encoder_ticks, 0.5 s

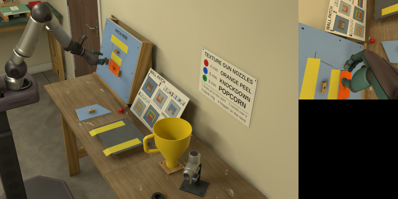R joints 21 31 43 121 61 -42 57, 596 73 308, 87 38 -31, 15 -80 -58, 22, tips 15 28 124, 24 65 125, 7 66 125, -10 40 66, -21 39 59. Torso joints 838. Base. Camera -215 -1934 1334, 42 74 -53, 87 -49 1
2284,2396,2532,3425,2742,1569,2697,22,15,28,124,24,65,125,7,66,125,-10,40,66,-21,39,59,838,0,0,2048

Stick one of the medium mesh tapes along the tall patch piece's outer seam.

2552,2238,2463,3489,2805,1904,2686,22,15,28,124,24,65,125,7,66,125,-10,40,66,-21,40,58,838,0,0,2048
